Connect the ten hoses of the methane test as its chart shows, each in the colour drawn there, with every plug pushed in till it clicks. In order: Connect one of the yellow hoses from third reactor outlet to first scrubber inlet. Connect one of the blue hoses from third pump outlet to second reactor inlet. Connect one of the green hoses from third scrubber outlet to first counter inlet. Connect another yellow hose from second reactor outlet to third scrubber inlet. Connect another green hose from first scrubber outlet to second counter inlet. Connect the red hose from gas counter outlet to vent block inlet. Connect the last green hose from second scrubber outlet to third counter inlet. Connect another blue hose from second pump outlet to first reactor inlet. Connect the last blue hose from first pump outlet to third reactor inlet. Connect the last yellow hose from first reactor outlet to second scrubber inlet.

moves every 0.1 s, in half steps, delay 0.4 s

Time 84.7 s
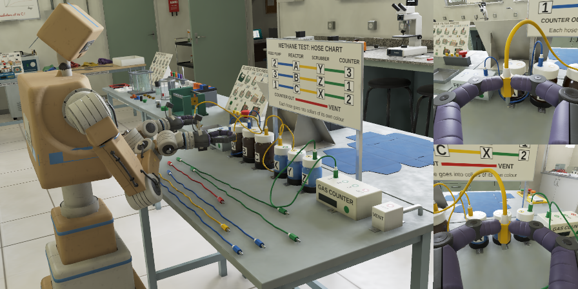C516 R507606640598500519519500402007t500487630i500511631e433629581 L470606717576500565565500424007t500513630i500489631e377629695

hold
Ri500473479 B501499500
B508494500
B518485500
B527477500
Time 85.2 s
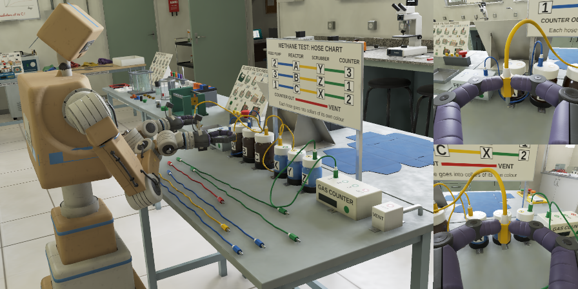C516 R507606640598500519519500402007t500487630i500511631e433629581 L470606717576500565565500424007t500513630i500489631e377629695

B534472500
B539467501
B540466501
B537469500
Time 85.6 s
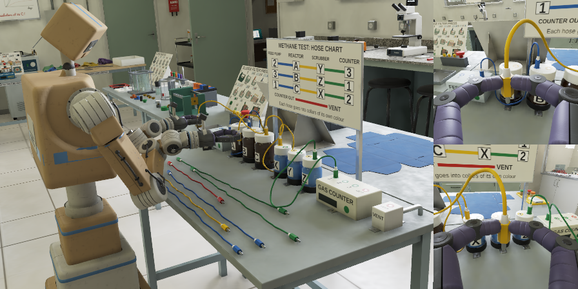C516 R513606639598500519519500402007t500487630i500511631e438629580 L476606715576500565565499424007t500513630i500489631e382629694

B533472500
B525479500
B514488500
hold
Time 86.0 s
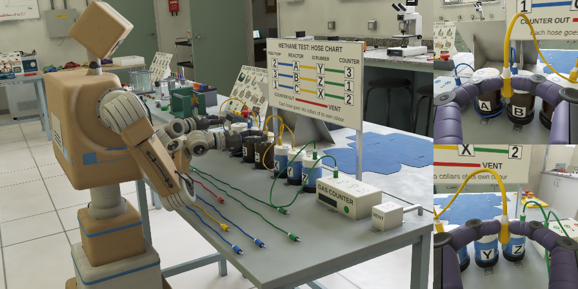C516 R535606633598500519519500402007t500487630i500511631e458629575 L497606710576500565565500424007t500513630i500489631e402629689

hold
hold
hold
hold
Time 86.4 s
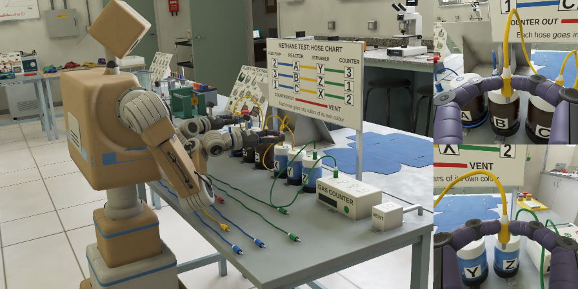C516 R546606630598500519519500402007t500487630i500511631e472629572 L509606707576500565565500424007t500513630i500489631e416629685

hold
R507504504e494502502 L507500504e500500494
R521514509e488504503 L520504511e501500487
R540526512e491502505 L537510521e507498486
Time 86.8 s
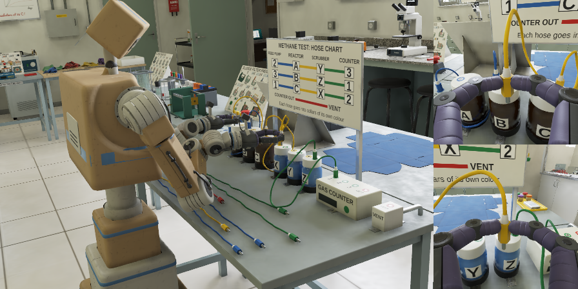C516 R546606630598500519519500402007t500487630i500511631e472629571 L508606707576500565565500424007t500513630i500489631e416629685

R554532515e503498505 L549514528e515492494
R558530515e518490506 L550516532e523488508
R557522514e529486507 L545512536e526484518
R553514511 L538510535
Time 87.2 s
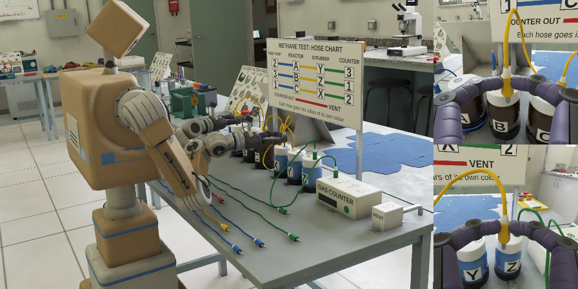C516 R549609632598500519519500402007t500487630i500511631e471630572 L512607709576500566566500424007t500513630i500489631e416629684

R548510508 L535510532
R535506505 L525506522
R521502503 L514502515501500502500
R506498500 L503498505
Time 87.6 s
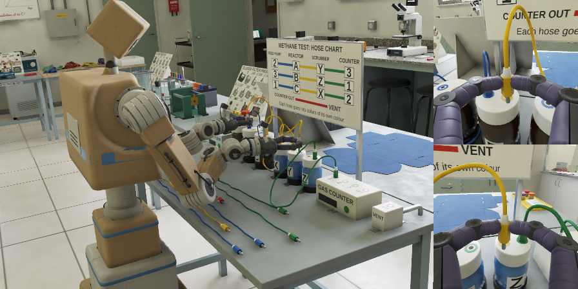C516 R562615635598500519519500402007t500487630i500511631e473628573 L523611717575500566566500425007t500513630i500489631e420627684

hold
L498498499
hold
hold
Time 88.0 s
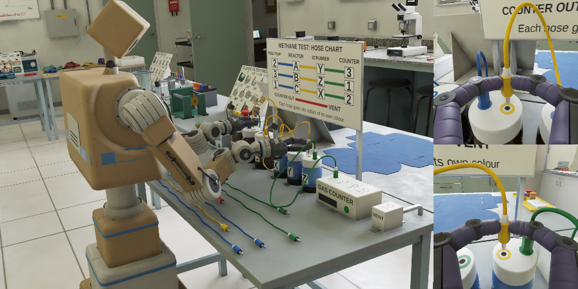C516 R569617636598500519519500402007t500487630i500511631e477626575 L528613721575500566566500425007t500513630i500489631e424624686

hold
R499496498 L499496498
hold
L499496498
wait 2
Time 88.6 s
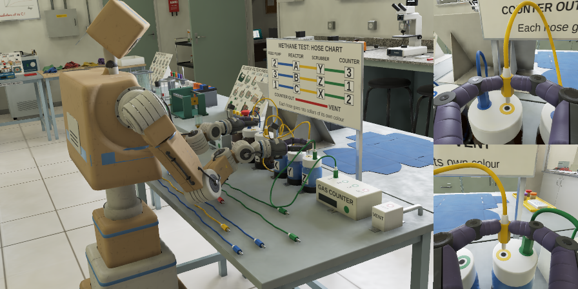C516 R569617636598500519519500402007t500487630i500511631e477626575 L528613721575500566566500425007t500513630i500489631e424624687

R496502501 L494502500
R496506499 L492506502
R496506499 L494506502
R496504499 L496504501
R496506501 L498506499
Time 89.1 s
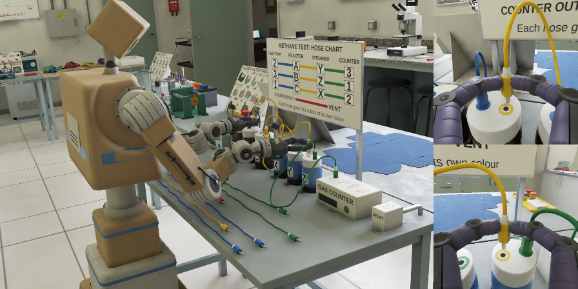C516 R570617636598500519519500402007t500487630i500511631e477626575 L528613721575500566566500425007t500513630i500489631e424624686

R498508501 L498508499
R498510499 L498510499
R498514499 L498514501
R498518499 L498518499
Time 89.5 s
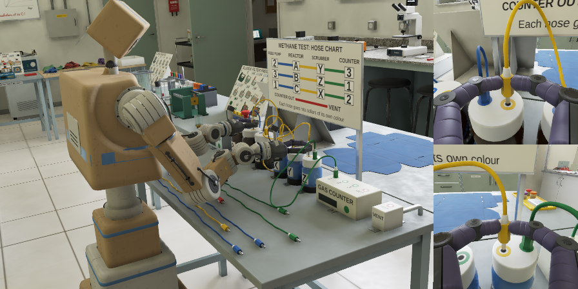C516 R569619636598500519519500402007t500487630i500511631e477626575 L528615721575500566566500425007t500513630i500489631e423625686

R498524499 L498524499
R498522501 L498522499
R498524501 L498526501
R500522500
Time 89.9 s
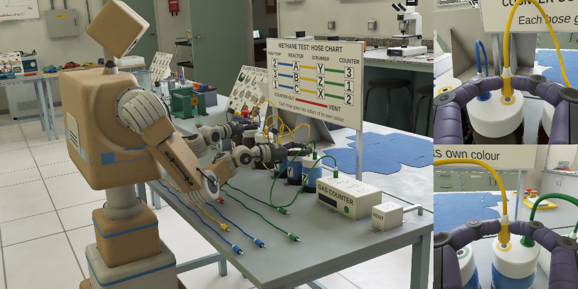C516 R569621636598499519519500402007t500487630i500511631e476626575 L528617721575500566566500425007t500513630i500489631e423625686

R500512500 L498512501
R498504501 L498504499
R498496501 L498496499
R498494501 L498494499
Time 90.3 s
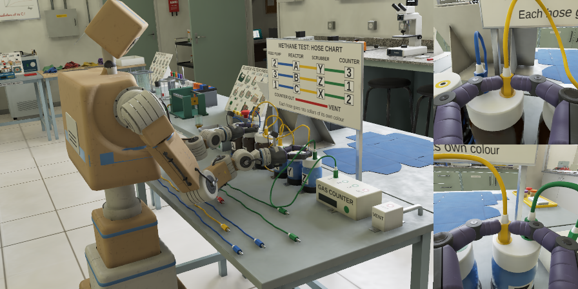C516 R569623636598499519519501402007t500487630i500511631e475627575 L528619721575499566566500425007t500513630i500489631e422625685

hold
hold
hold
hold
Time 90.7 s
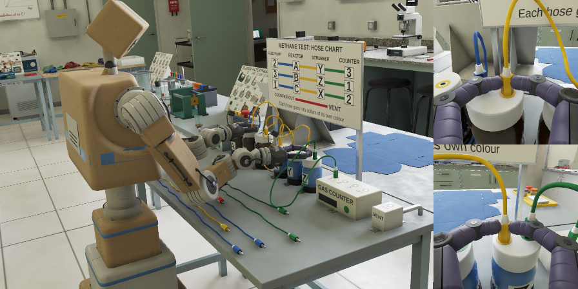C516 R569623636598500519519500402007t500487630i500511631e475627575 L528619721575501566566500425007t500513630i500489631e422625685

hold
Rt500509494i500485491 Lt500491494i500515491
Rt500500499i500499500 Lt500500499i500501500
Rt500498500i500502500 Lt500502500i500498500
Rt500496500i500504500 Lt500504500i500496500
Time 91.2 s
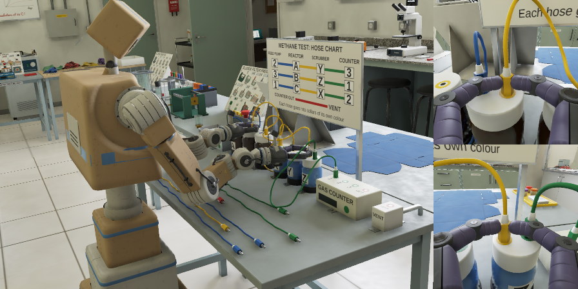C516 R569623636598500519519500402007t500487630i500511631e475627575 L528619721575500566566500425007t500513630i500489631e422626685

Rt500490501i500511500 L498496501t500510501i500489500
R499496498t500492500i500511500 Lt500508500
Rt500496500i500507500 Lt500504500i500493500
Ri500502500
hold
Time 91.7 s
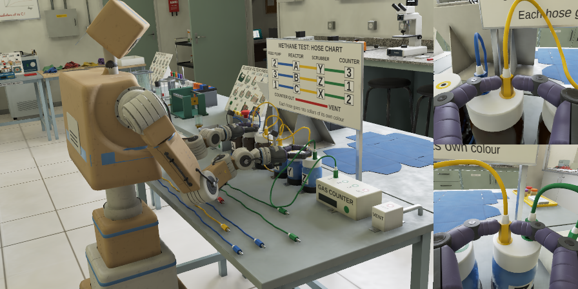C516 R569623636598500519519500402013t500484630i500513631e475627575 L528619721575500566566500425013t500516630i500487631e422626685

hold
hold
hold
hold
hold
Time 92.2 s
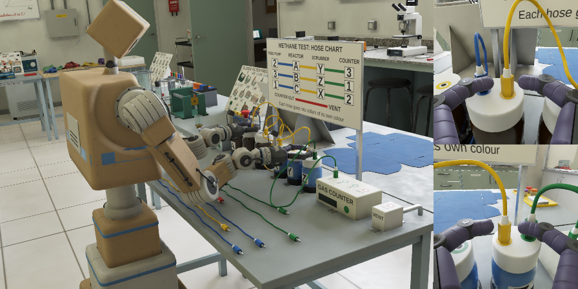C516 R569623636598500519519500402026t500478630i500521631e475627575 L528619721575500566566500425027t500522630i500479631e422626686

R496496499 L495496497
R491496498 L495496495
R485496498e501500498 L489496490e497502505
R476496494 L481496484
R465494493 L471496479500502500500
R456494489498498501500 L462494473
R455494485496492499500 L458494474503508503500
R458494484491486498500 L460494482506514507500
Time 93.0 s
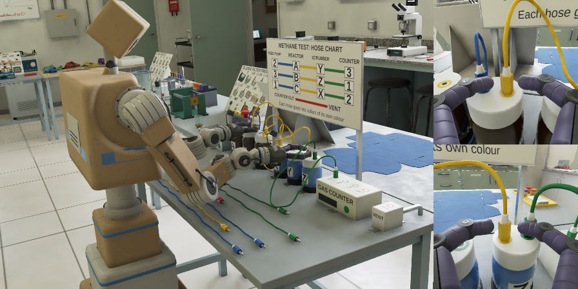C516 R568623636598500519519500402026t500478630i500521631e475627574 L527619720576500566566500424027t500522630i500479631e421626686

R465494485487478499500 L464496489508522508500
R474496482483472498500e523500409 L467498499511528511500
R480498480481468499500 L468500503514532513500e436498594
R482498480483466498500 L468500504514534513500
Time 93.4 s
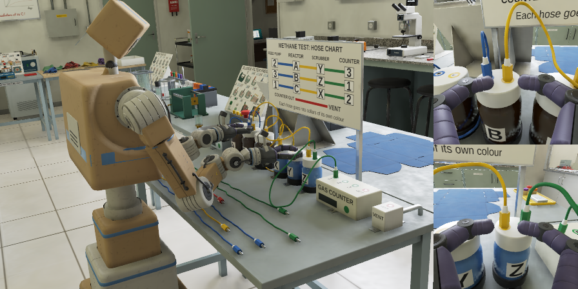C516 R559622634598501522522498403026t500478630i500521631e471630569 L519618715578501563563502422027t500522630i500479631e415629686

R481496482483466498500 L469498506512534513500
R480496480481466499500 L469498506512534513500
R482498480481466499500 L471498506512534513500
R483498482481466499500 L471500506512534513500
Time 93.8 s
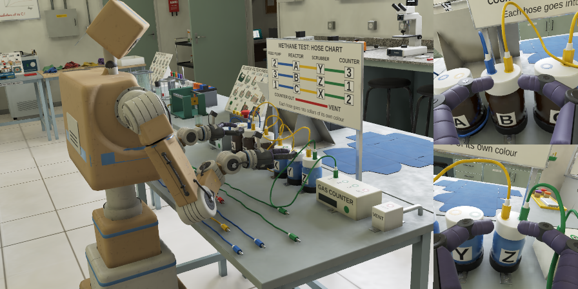C516 R553622630591504541541487410026t500478630i500521631e474631551 L512618713588504547546513412027t500522630i500479631e402632700

R483496482481466499500 L471500506512534515500
R482494480481466499500 L469498506512534515500
R482496480482466501500 L469498508512536515500
R485498481482466501500 L471500508510534516500
